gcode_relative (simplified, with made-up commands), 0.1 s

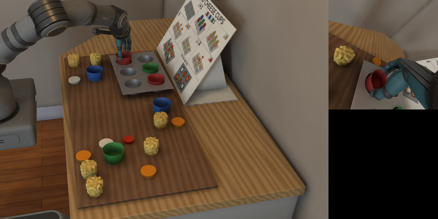R 499 250 66, 0 0 -100, 47 88 -1, 51, tips 13 8 105, 18 71 105, 4 71 105. Base. Camera 286 -1123 788, 22 79 -57, 97 -25 3

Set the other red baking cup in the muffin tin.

G91 G1 X0.0 Y-0.1 Z-3.1 A0.0 B0.0 C0.0 S36.3
M100 (thumb) 0.2 -2.0 0.0
